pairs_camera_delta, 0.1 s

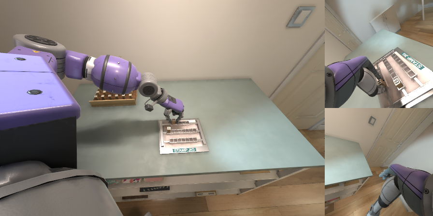R 435 159 139, 0 68 74, 72 -51 47, 96, tips 15 -12 123, 21 106 124, 4 106 125, -13 107 122. L 52 55 595, 0 68 74, -100 4 -4, 10, tips 15 -29 124, 15 -65 125, 7 -44 69, -10 -40 64. Base. Head 46 47. Camera 526, 0 -68 -74

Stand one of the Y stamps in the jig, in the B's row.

R: position x=+0 y=+0 z=+0 | L: position x=-4 y=-19 z=-15 rotation rx=+0.0 ry=-0.8 rz=-1.0 grip=+1 thumb thumb_x=+0 thumb_y=+0 thumb_z=+0 index index_x=-1 index_y=+0 index_z=+0 middle middle_x=+0 middle_y=+0 middle_z=+2 ring ring_x=+0 ring_y=+0 ring_z=+1 | base forward=+0 left=+0 turn_left=+0.0 | head pan=-0.1 tilt=+0.0
